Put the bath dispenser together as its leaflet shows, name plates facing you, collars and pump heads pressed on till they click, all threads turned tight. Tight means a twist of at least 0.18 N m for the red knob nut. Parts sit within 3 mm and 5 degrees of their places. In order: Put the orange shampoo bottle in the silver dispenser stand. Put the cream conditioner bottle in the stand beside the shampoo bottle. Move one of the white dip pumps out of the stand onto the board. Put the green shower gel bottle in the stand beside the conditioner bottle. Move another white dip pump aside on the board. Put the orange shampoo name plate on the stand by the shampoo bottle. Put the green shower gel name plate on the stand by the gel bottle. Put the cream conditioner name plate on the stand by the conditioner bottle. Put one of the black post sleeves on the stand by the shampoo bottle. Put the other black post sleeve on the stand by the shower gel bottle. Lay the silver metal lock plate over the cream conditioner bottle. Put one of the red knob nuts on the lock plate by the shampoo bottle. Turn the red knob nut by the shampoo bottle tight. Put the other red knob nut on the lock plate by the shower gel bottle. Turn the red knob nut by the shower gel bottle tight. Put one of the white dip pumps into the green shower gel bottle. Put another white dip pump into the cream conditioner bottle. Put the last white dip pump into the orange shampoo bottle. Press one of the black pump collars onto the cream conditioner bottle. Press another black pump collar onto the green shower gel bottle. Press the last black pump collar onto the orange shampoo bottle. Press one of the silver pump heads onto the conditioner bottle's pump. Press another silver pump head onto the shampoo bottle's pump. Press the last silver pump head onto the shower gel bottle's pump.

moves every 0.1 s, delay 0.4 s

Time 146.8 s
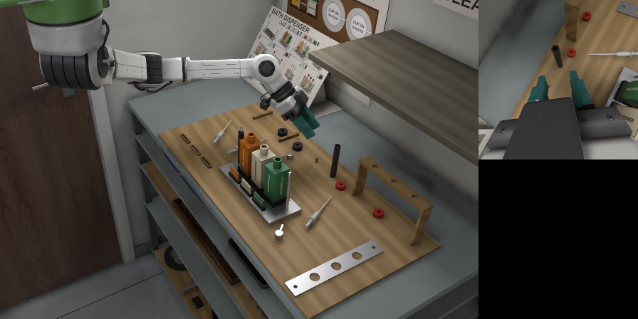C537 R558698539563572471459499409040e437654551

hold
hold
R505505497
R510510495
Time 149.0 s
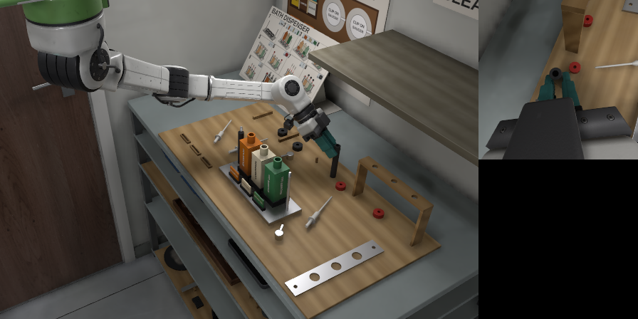C537 R573712533562571465451500413016e455659541

R500489500
R500484500
R499481498500499500500
R494476493500496500500
R488473486500493500500
R483475480500488500500e476487518
R480478477500484500500
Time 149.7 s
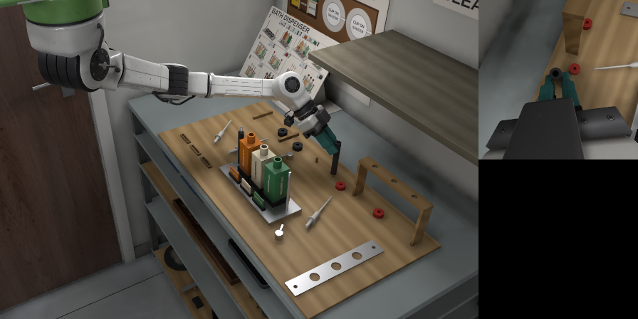C537 R573708533562571465451500413016e455658542

R478479475499482500500
R478479475499481501500
R478479475499481501500
R478479476500481500500
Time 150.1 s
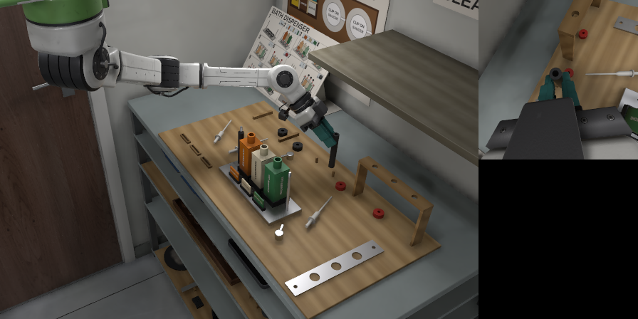C537 R568698528565571473461501408016e448654548

R479480476500481500500
R479479476500480500500
R478479475500480500500
R477479475500480500500
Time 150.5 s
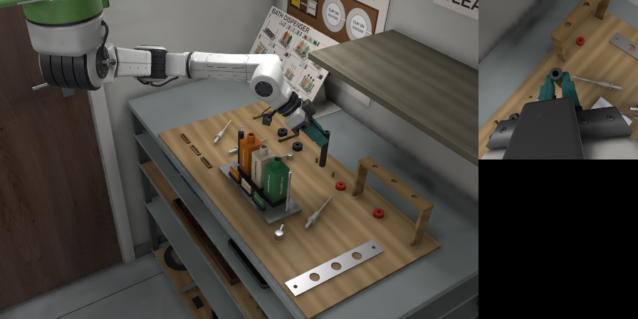C537 R559689518570571491486500401016e440650553

R477480475500480501500e526504490
R476481475500480501500e532502487
R476482475500481501500e535502484
R477486475500483501500e535503481
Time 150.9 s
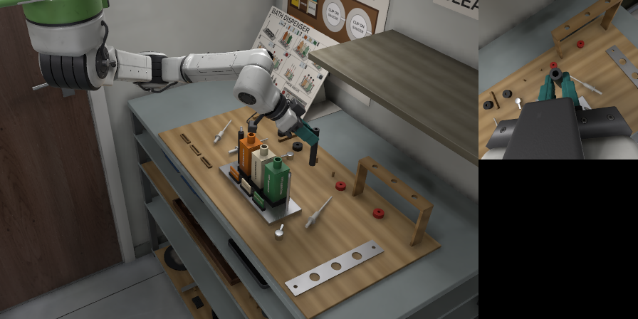C537 R550681508571570510514500401016e442654550

R482494480500488501500e526503484
R487502485500494501500
R493504492
hold
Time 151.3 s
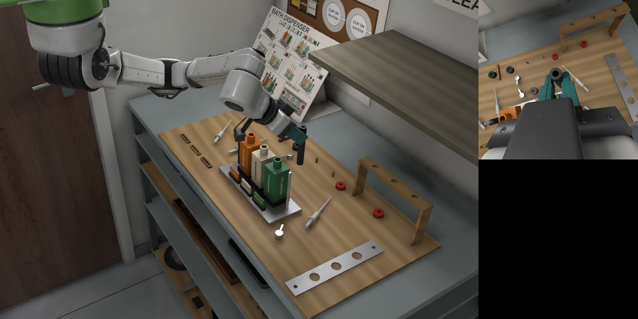C537 R540672498565570529541500409016e454656544

hold
R500500500500500500500
hold
R501502499501500501500
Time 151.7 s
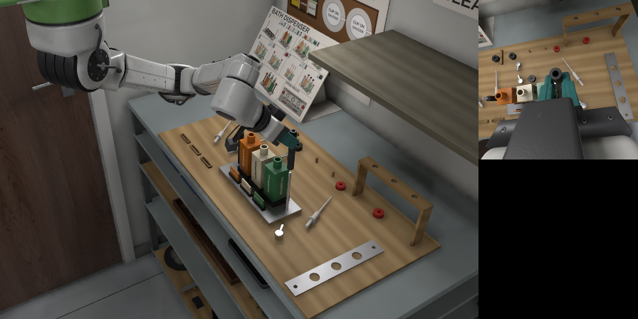C537 R534671491561570536551500414016e460657540

R502506498503500502500
R502507497504500502500
R501506498
R500506499
R500508499
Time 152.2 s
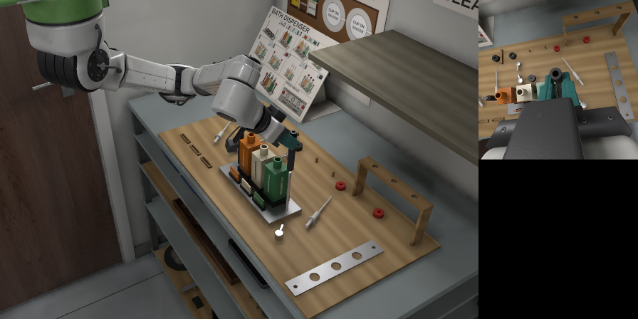C537 R534672491560571537551501414016e461657539

R500508499
R501507499500500500500
R500506499
R499506500499500500500
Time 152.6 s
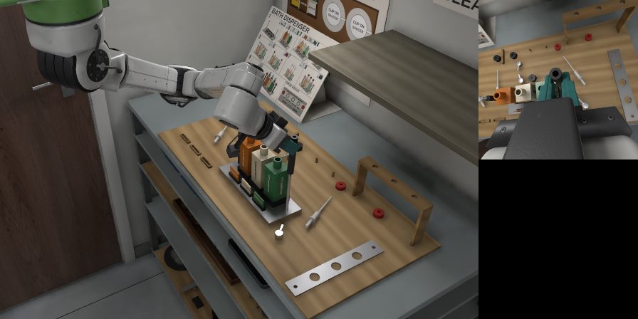C537 R535675490559570539551504414016e462658538

R499505500
hold
hold
hold
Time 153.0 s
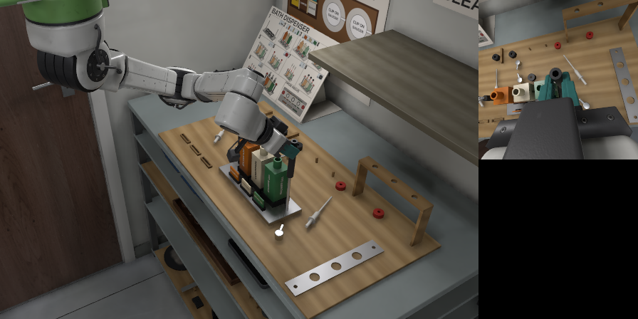C537 R535678490559570540551505414016e461659538

R499507501497500498500
R498516503496500497500e482508504
R498525502497500498500e481510503
R499531501e484511500
R500537500e485512497
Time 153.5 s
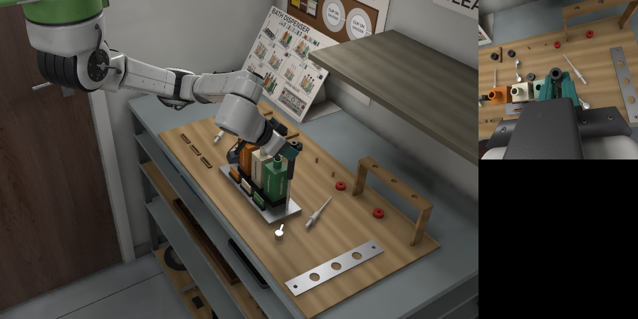C537 R534679491559571539551505414016e460660538

R500539500e486512497
R499536500e488510497
R499530500
R499522500
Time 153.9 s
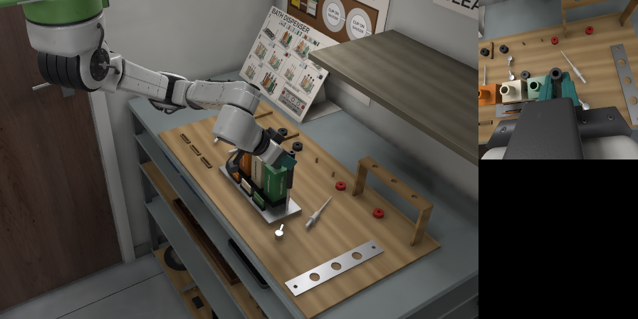C537 R534689491561570537551500414016e453664539

R500515500
R500507500
hold
hold
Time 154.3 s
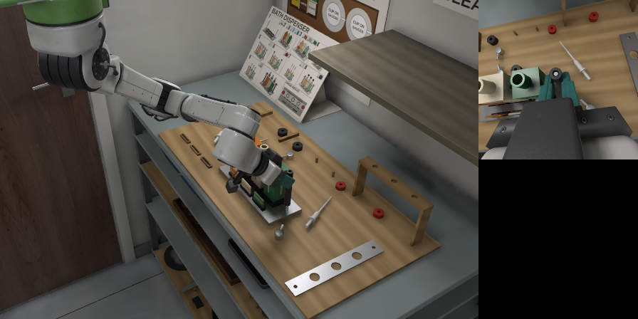C537 R534704492561570537552500414016e448668537

hold
hold
hold
hold
hold
